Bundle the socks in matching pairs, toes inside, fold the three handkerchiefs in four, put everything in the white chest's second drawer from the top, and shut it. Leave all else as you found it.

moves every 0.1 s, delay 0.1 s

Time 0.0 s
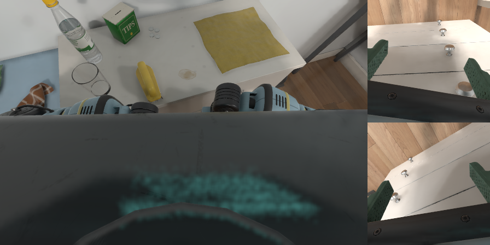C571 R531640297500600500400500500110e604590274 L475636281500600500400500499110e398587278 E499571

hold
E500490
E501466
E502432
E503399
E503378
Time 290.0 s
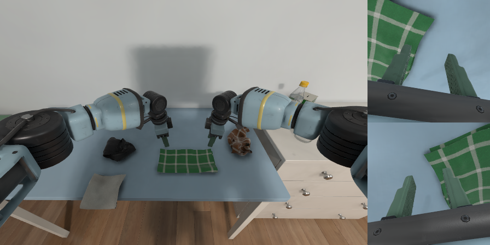C540 R533619357488599504482501402040e584548297 L481620360512599504480498598054e426552299 E500540

R514494486499513499500 L508498493498482501505
R514495486498513499500 L508499493498482501500
R515495487498514499500e516490494 L508499493498483501505e504495501
R515494487498514499500 L508499493498483501500e504494500
R514494487498513499500 L508498492499483501505
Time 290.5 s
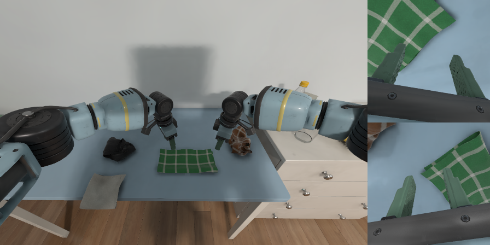C540 R540616350491600504458500409040e595544293 L486619356509599505450500586064e427550300 E500540

R515494487499513498500 L507498493499483501500
R515495486499513498500 L507499493498482501505
R515494486498513499500 L508498493498482501500
R515494487498514499500 L508498493498483501505
R515494486498514499500 L508499492499483501500
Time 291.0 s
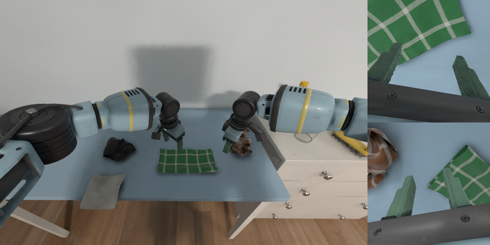C540 R548613343494600503437499422040e604540289 L490618352505600504424501566079e429549300 E500540

R514494486499513499500 L508499492499483501505e506496501
R514494487499513499500 L508498492498483500500e506495501
R515495487498513499500 L508498493498483500505
R515495486498514499500 L508498493499482501500
R515494486498514499500e512492490 L508499493499482501505
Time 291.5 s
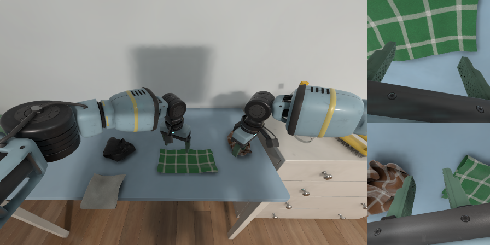C540 R556610335497600502420499441040e612537284 L494617348503600503408502538089e432547300 E500540

R515494486499513499500 L508498493498483501500
R514494487499513498500 L508498492498483501505
R514494486498513498500 L508498492498483501500
R514494487498513499500 L507499493499484501500
R509497492499508500500 L505499496499490500500
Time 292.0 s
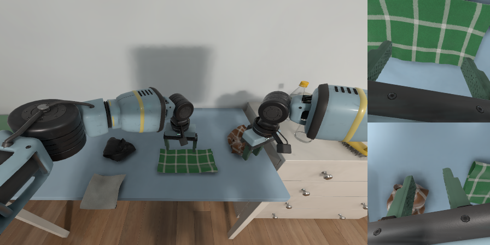C540 R564607328500600500407500462040e618534278 L498616344500600500400500507099e436546300 E500540

L502500498
hold
hold
hold
hold
L502507499
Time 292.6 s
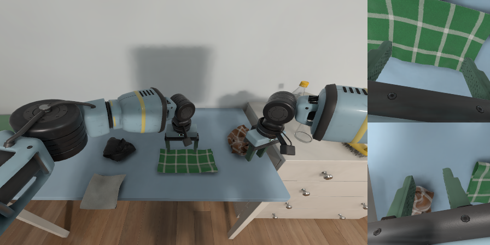C540 R565606326500600499406500467040e620534276 L499616343501600500400501501099e436546301 E500540

L505514499e507504500
L506517498
L505515499
L505516498
L506517498500500501500
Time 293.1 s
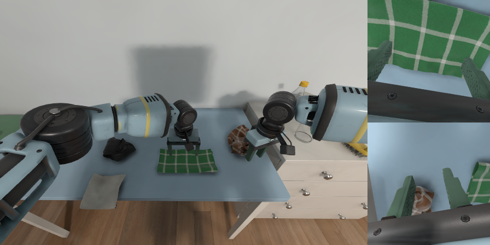C540 R565606326500600499406500467040e620534276 L501623343501600500400501501099e439549300 E500540

L506517498
L505515499
L502510499
hold
L500500500
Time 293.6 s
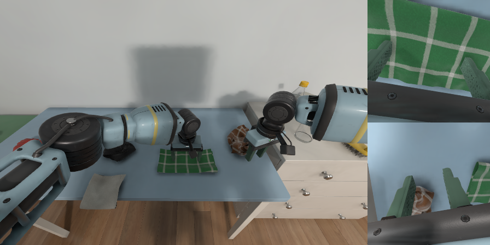C540 R565606326500600499406500467040e620534276 L504630342500600500400500501099e443554300 E500540

hold
hold
L500501500
L500502500
L500503500
L500502500
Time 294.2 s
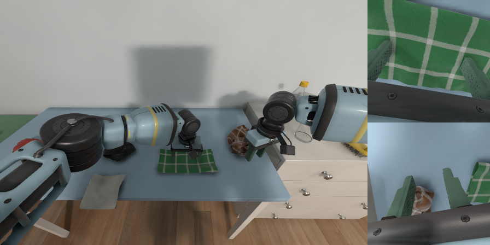C540 R565606326500600499406500467040e620534276 L504631342500600500400500501099e443554300 E500540

L500502500
L500502500
L500502500
L500502500
L500502500
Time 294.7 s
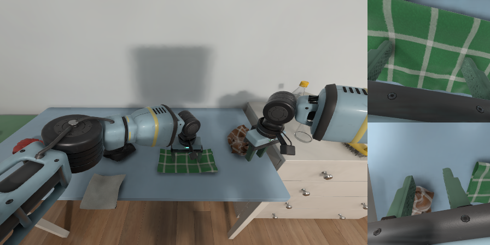C540 R565606326500600499406500467040e620534276 L504632342500600500400500501099e443555300 E500540

L500502500
L500502500
L500502500500501500500
L499502498500505500500
L499503496500509500500
